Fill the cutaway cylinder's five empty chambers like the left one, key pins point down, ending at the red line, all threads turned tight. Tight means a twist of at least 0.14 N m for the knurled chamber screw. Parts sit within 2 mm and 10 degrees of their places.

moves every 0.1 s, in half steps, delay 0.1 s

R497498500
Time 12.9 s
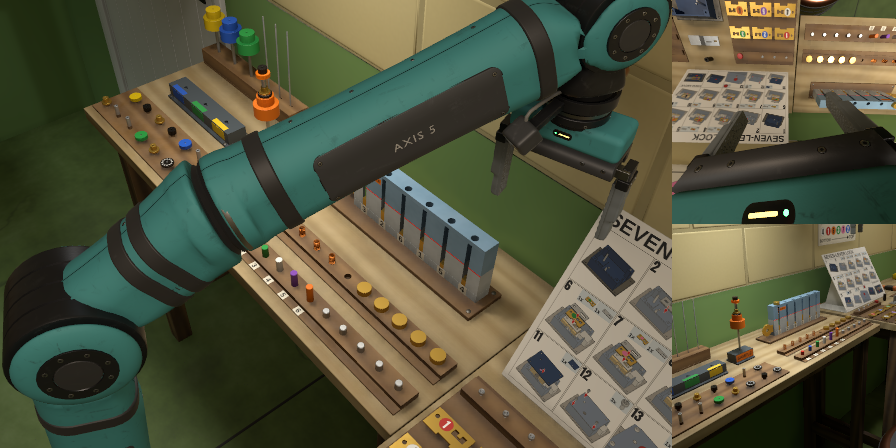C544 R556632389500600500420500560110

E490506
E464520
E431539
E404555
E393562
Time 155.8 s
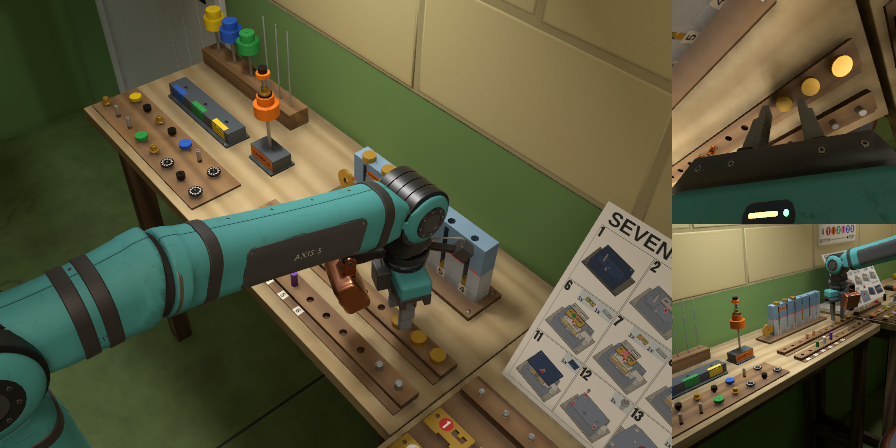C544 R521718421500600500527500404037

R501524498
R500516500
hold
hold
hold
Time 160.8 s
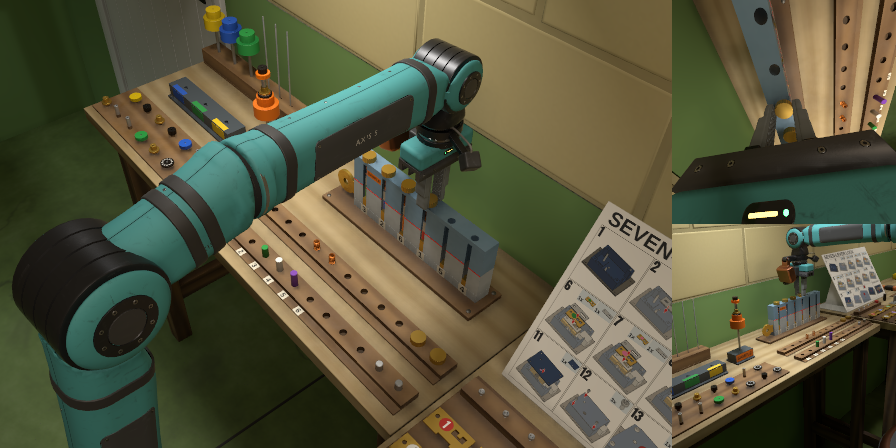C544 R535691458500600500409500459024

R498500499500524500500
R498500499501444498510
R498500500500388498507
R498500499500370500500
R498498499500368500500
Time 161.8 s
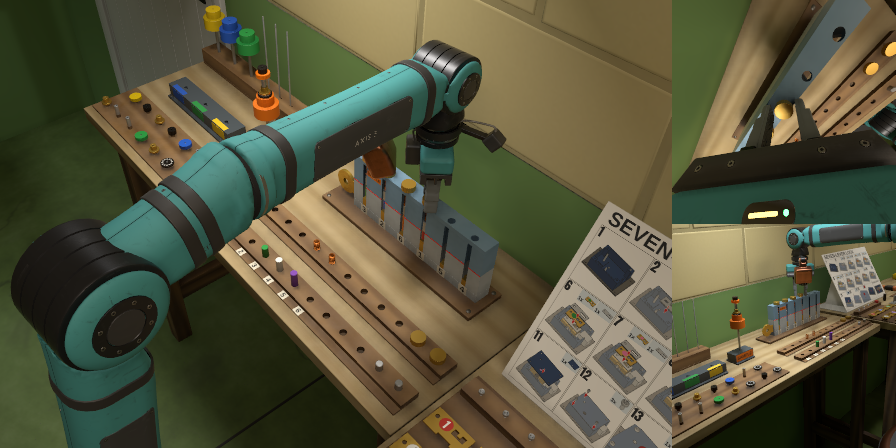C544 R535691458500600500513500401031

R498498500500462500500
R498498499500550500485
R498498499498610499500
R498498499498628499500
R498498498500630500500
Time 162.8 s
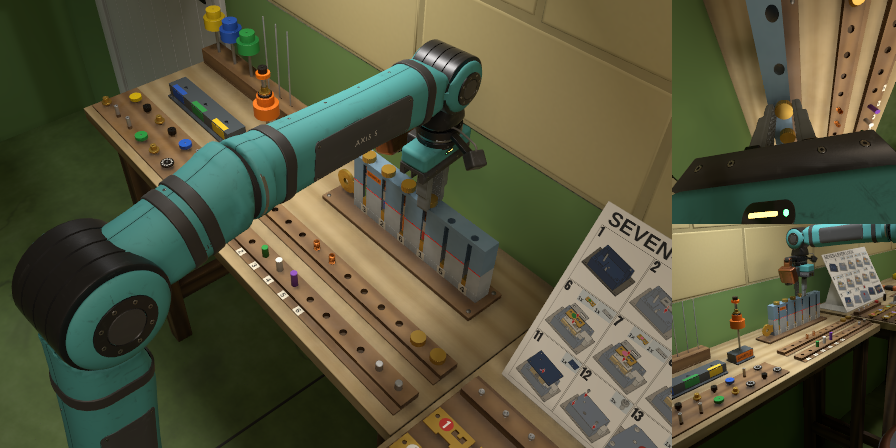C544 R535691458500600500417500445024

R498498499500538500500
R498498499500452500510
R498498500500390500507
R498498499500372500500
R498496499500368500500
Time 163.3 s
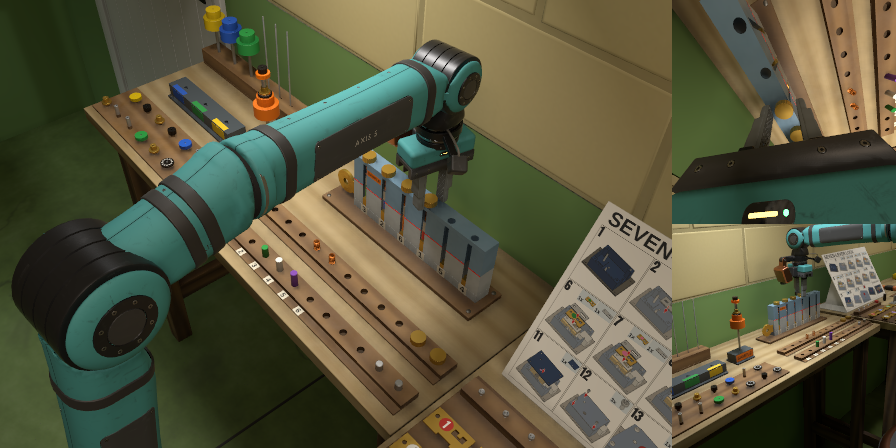C544 R535691458500600500421500438031

R499496499500370500500
R499498498500370500500
R499498498500370500500
R498498498500370500500
R498498500500384500500
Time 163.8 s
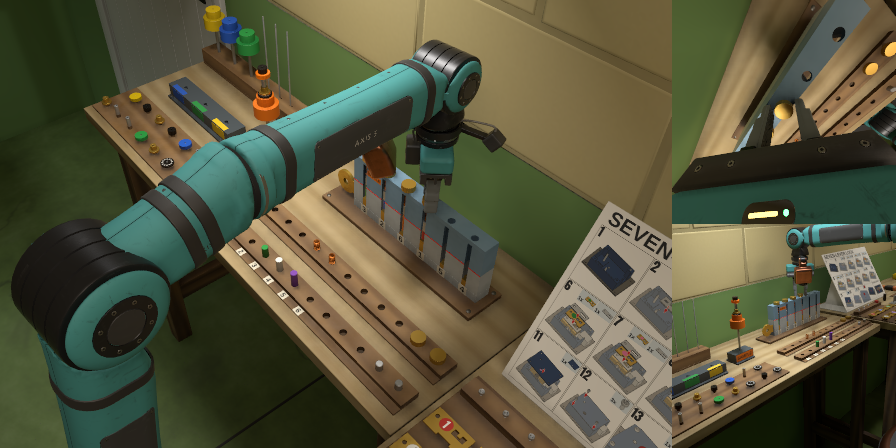C544 R535691458500600500523500403031

R498498500500462500500
R498498499500548500485
R498498499500610500500
R499498497500628500500
R498498498500632500500
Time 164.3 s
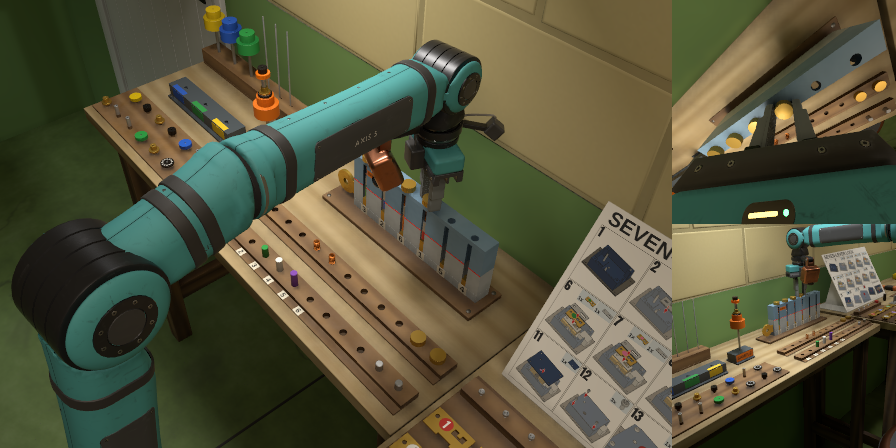C544 R535691458500600500506500400024

R498498498500632500500
R498498499500632500500
R499498498500630500490
R499498498500630500500
R498498499500614500500
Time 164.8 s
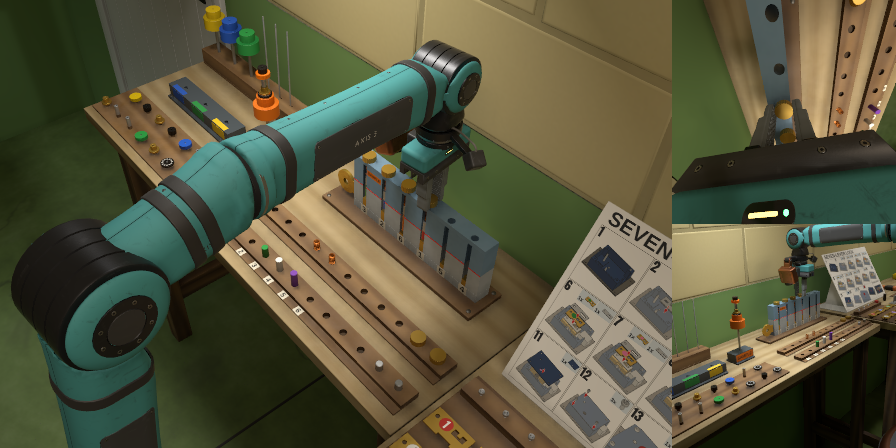C544 R535691458500600500411500454024

R498498499500538500500
R498496499500452500510
R498496500500390500507
R498498499500372500500
R498498499500368500500
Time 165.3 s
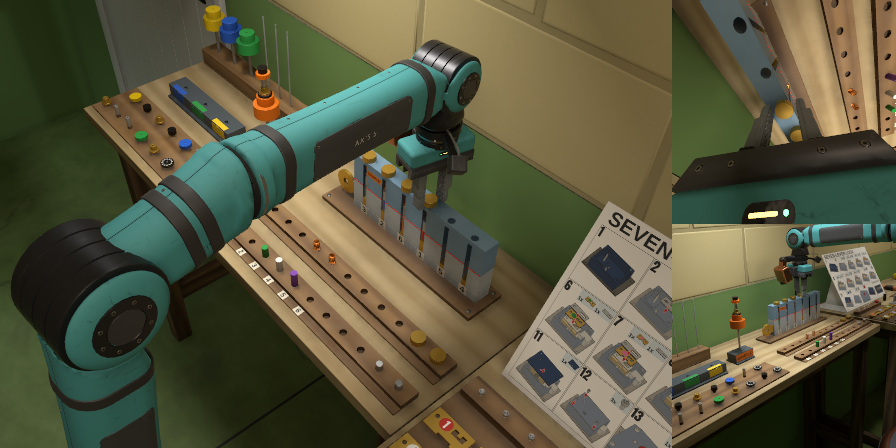C544 R535691458500600500428500430031

R499498499500370500500
R499496498500370500500
R499498498500370500500
R500498498500370500500
R498498498500384500500
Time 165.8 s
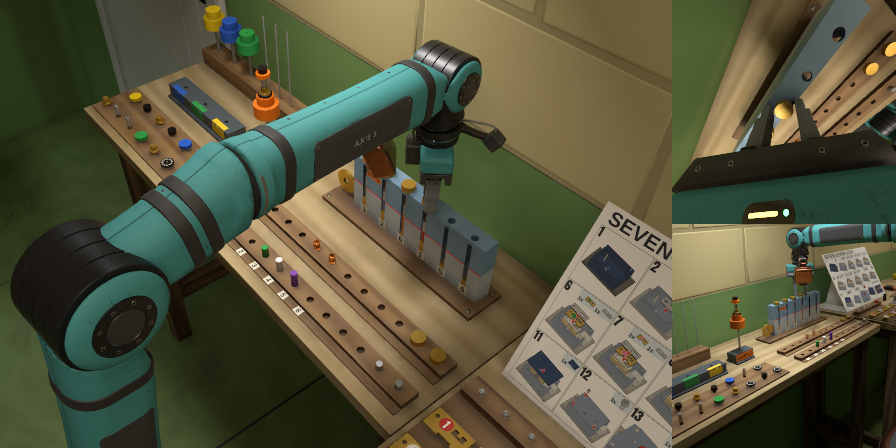C544 R535691458500600500513500401031

R498498500500462500500
R498498499500548500485
R498498499498610499500
R498498499500628500500
R498498498500632500500
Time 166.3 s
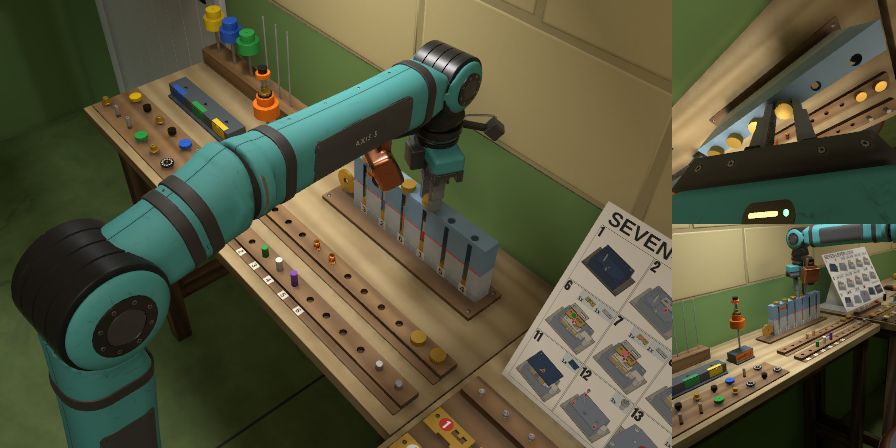C544 R535691458500600500506500400024

R498498498500632500500
R498498499500632500500
R499498498500630500500
R499498498500630500500
R498498499500622500500
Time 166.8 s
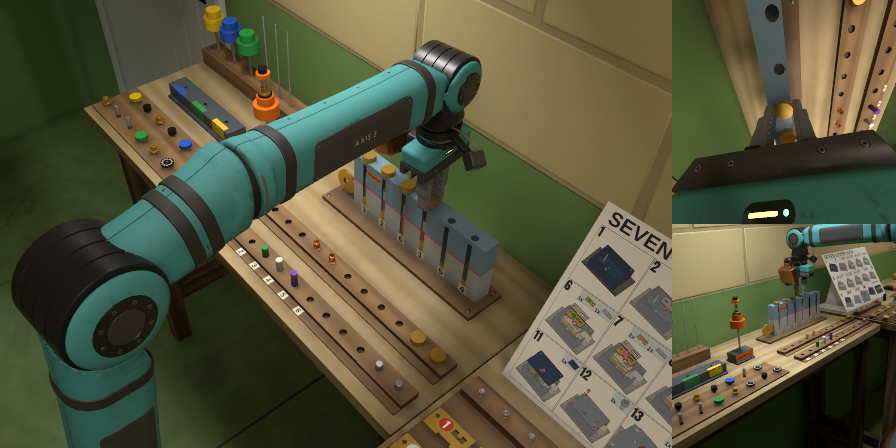C544 R535691458500600500411500453024

R498498499500584500500
R498498499500540500500
hold
R498498500500502500500
hold
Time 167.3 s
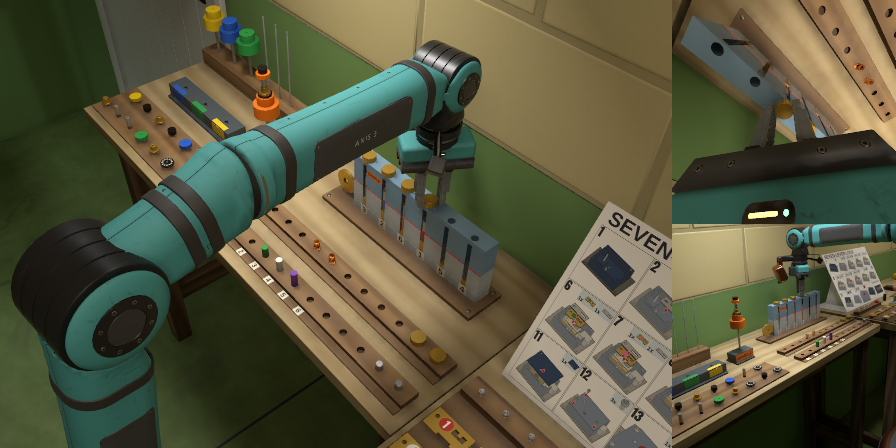C544 R535691458500600500401500489024

hold
R500498500500454500510
R500498500500408500507
R498498500500374500500
R497496497500370500500
R497496498500370500500
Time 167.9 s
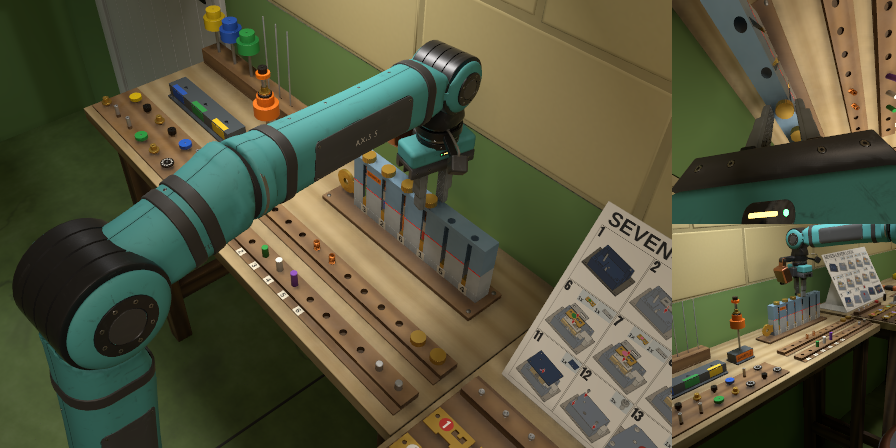C544 R535691458500600500428500430031

R499496499500370500500
R500498500500370500500
R499498498500370500500
R498498498500370500500
R498498498500384500500
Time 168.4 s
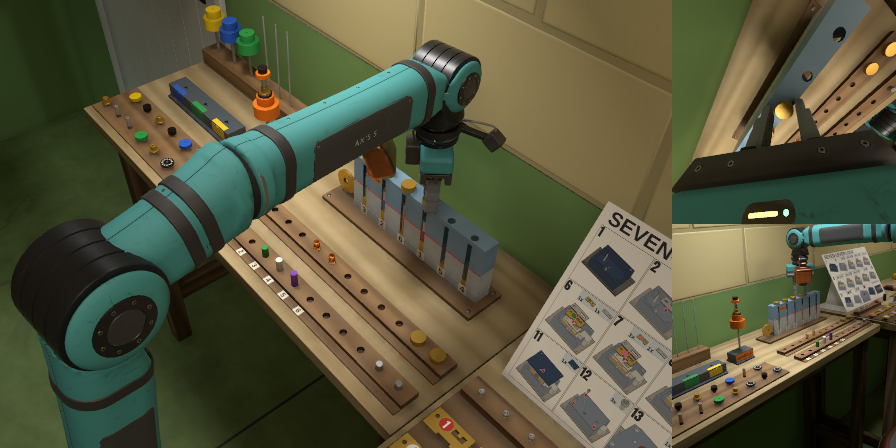C544 R535691458500600500523500403031

R498498500500460500500
R498498499500548500485
R498498499500610500500
R498498499500630500500
R498498498500632500500
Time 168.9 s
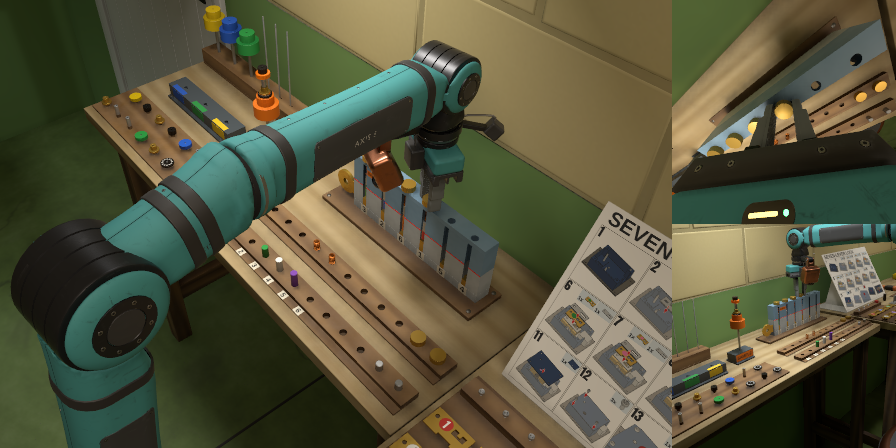C544 R535691458500600500506500400024

R498498498500632500500
R499498498500630500490
R499498498500630500500
R499498498500630500500
R498498499500616500500
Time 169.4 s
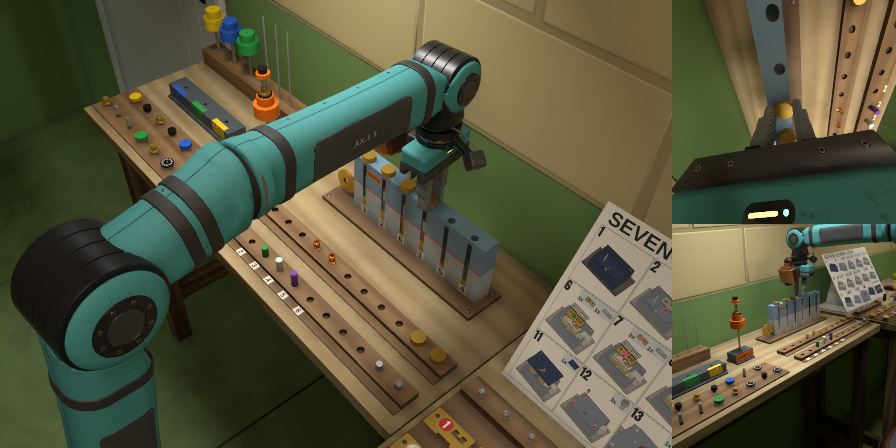C544 R535691458500600500411500453024

R498498499500538500500
R498498499500450500510
R498498500500390500508
R498496499500372500500
R498496499500370500500
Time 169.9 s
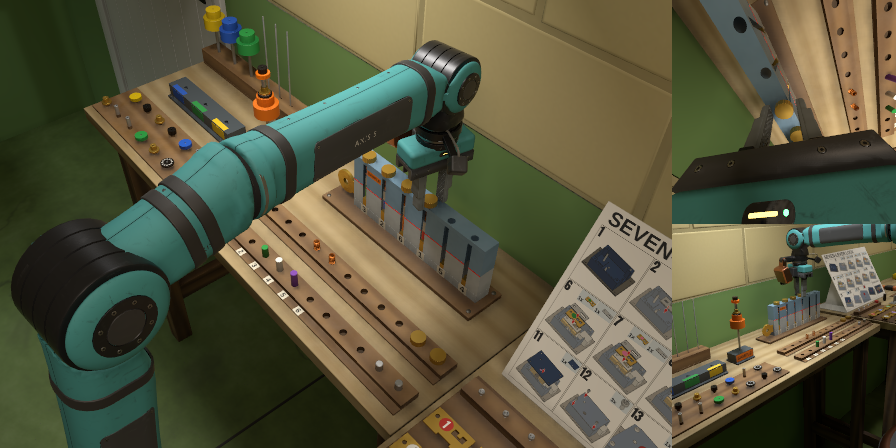C544 R535692458500600500428500430032

R499496499500370500500
R499498498500370500500
R499498498500370500500
R498498498500370500500
R498498498500384500500
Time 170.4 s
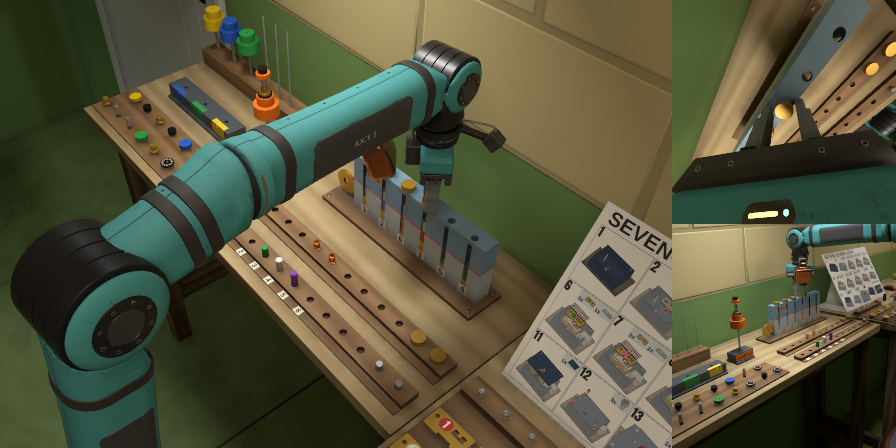C544 R535691458500600500523500403032

R498498500500460500500
R498498499500548500484
R498498499500610500500
R499498497500630500500
R498498498500632500500
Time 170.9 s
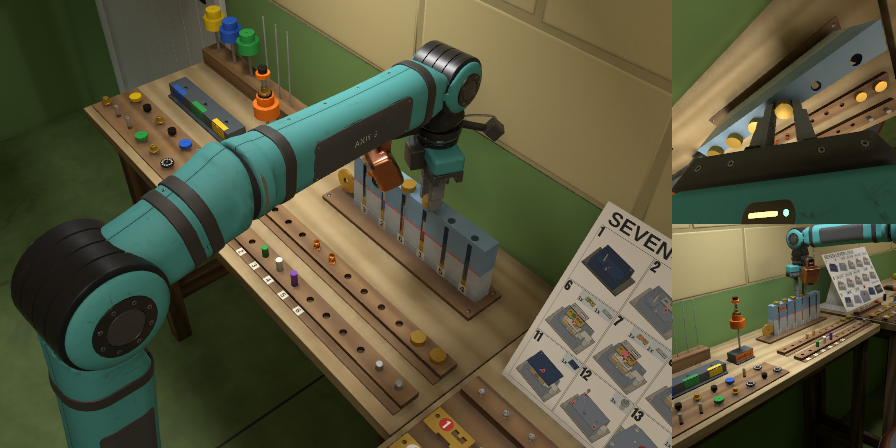C544 R535691458500600500495500400024

R498498498500632500500
R499498498500630500500
R499498498500630500500
R499498498500630500500
R498498499500616500500
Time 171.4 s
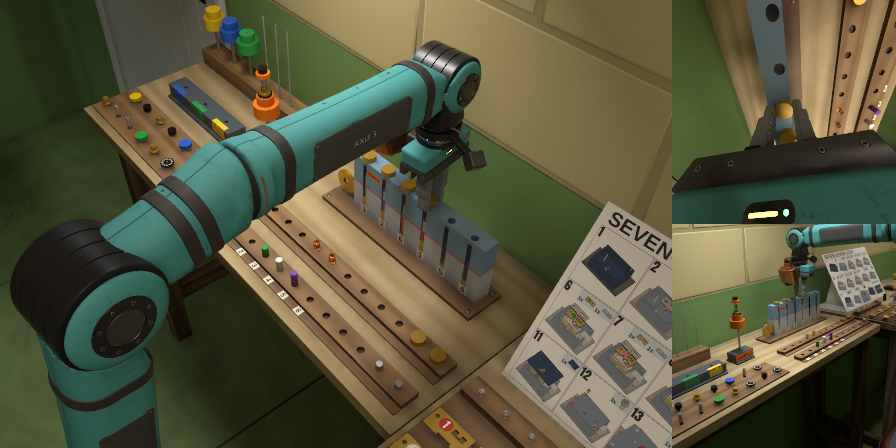C544 R535692458500600500411500453024

R498498499500538500500
R498498499500450500510
R498498500500390500507
R498498499500372500500
R498496499500370500500
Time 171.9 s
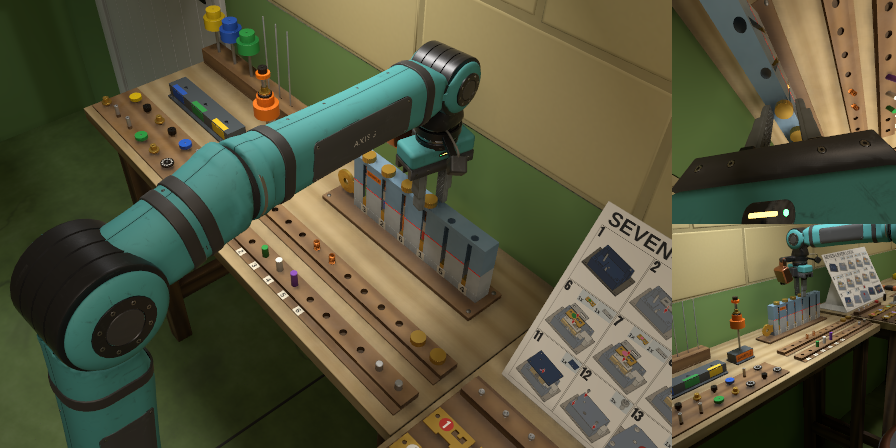C544 R535692458500600500428501431031

R499496499500370500500
R499498498498370501500
R499498498498370501500
R500498498500368500500
R498498498500384500500
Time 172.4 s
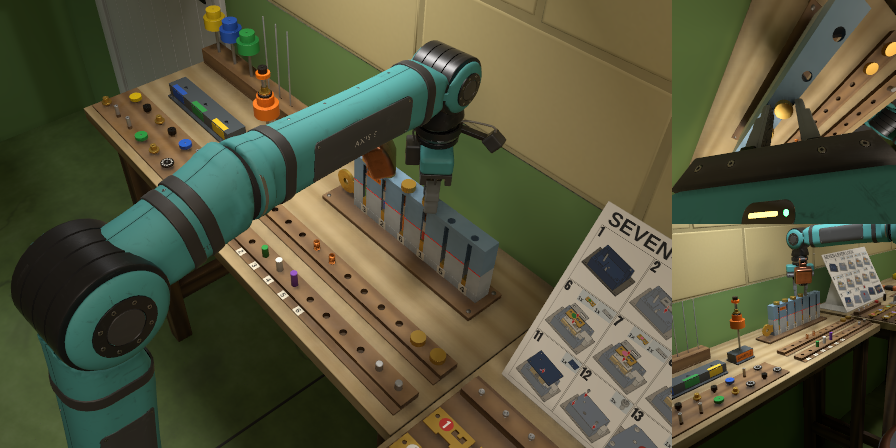C544 R535692458500600500523500403031

R498498500500462500500
R498498499500550500485
R498498499500610500500
R499496497500628500500
R498496498500632500500
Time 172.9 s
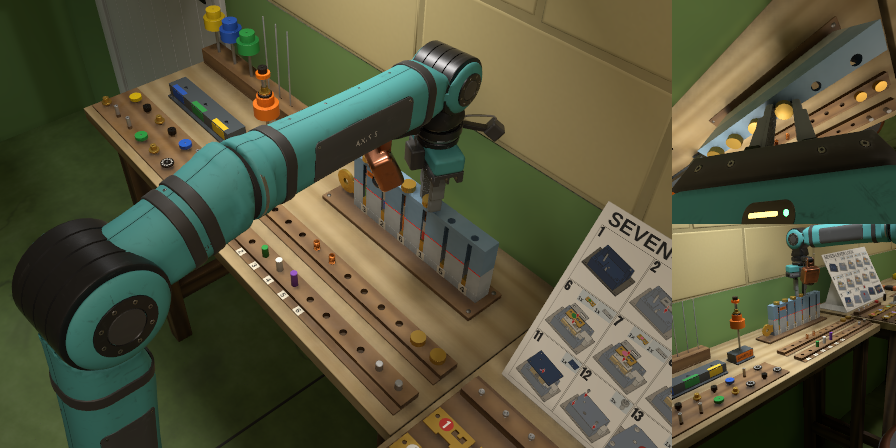C544 R535692458500600500506500400024

R498496498500632500500
R498496499500630500500
R497496499500630500500
R497496500500630500500
R498496499500616500500
